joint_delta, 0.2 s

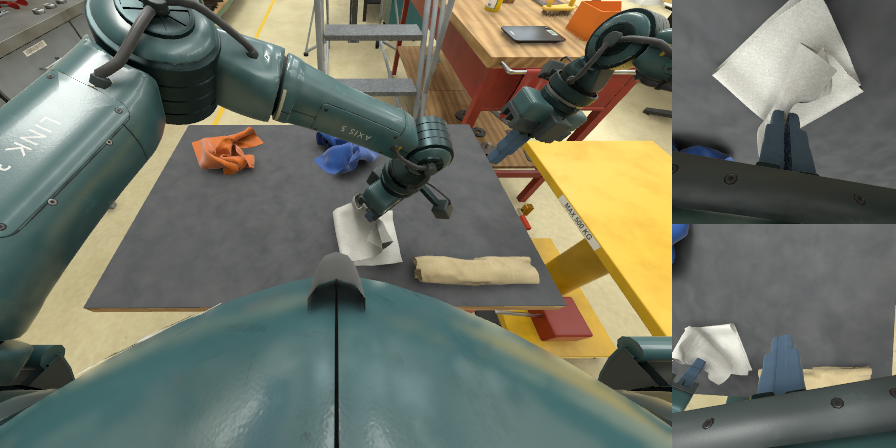R joints 108 62 -111 91 -70 73 24, 501 -317 973, 8 27 -96, 3 -96 -27, 0. L joints 101 -11 -116 80 -85 77 -49, 425 -76 883, 18 22 -96, -67 74 4, 3. Torso joints 381. Base. Head 0 54. Camera 102 1 1299, 58 0 -81, 0 -100 0

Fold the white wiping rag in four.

L479464491449501515428499 B500500500
